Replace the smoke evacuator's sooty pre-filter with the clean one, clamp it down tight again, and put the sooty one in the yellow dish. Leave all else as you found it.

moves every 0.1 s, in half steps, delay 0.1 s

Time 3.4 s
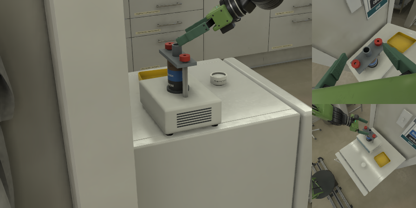C525 R516602568417552521527505596104e639479578

hold
B500497501
B500489505
B500477511
B500466517
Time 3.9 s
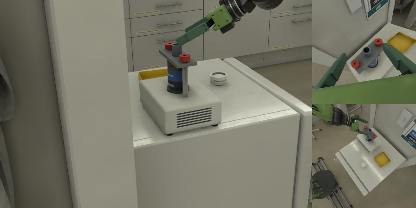C525 R516602568417552520526505596104e638479578

B499456521
B498448525
B498442527
B496439529
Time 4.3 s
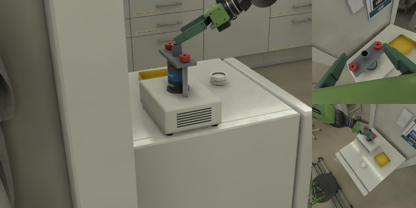C525 R514602571416552514520505598104e635479588

B494438530
B494439530
B493442529
B491447527
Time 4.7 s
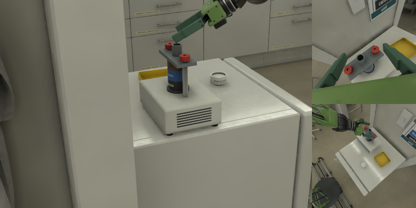C525 R511602576415553507511505599104e631479603

B491454523
B493462519
B495472514
B496483509
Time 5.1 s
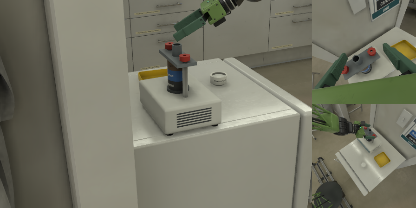C525 R512602579415553501504505600104e628479617

hold
hold
hold
hold
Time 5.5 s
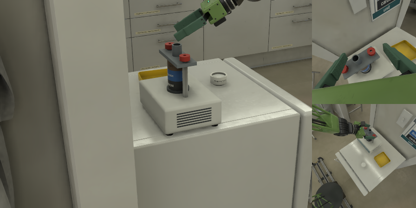C525 R512602579415553501504505600104e628479618

hold
hold
R499494498486514502500
R498488494469528502500
R499486490457538503500
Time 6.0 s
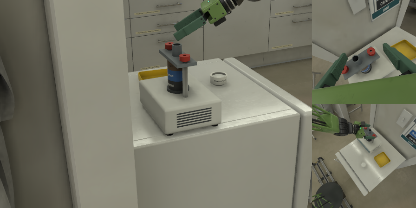C525 R512601579415552503511512599104e629479617

R500484492452544504500
R500482492450548505500
R498482492450548505500
R499484490448548505500
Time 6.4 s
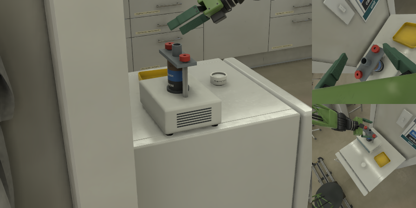C525 R512597577416552512540546580104e631480613

R499484490448548507500
R500484492451546509500
R499484490451546509500
R499484490450548507500
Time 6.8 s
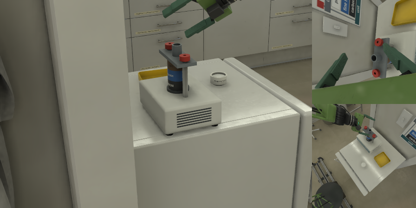C525 R512594576418554519556569545104e631480611

R501484487450548507460
R501486489451548509460
R501488489453548508460
R501488487453548508460
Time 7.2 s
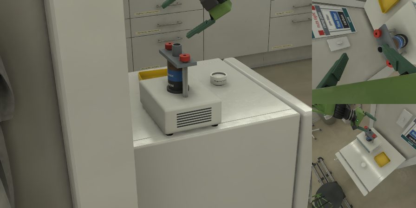C525 R512591573423558527559580495092e632481609

R500486485453550508464
R500488485453550508500
R500492485453550508500
R502494485452550506500
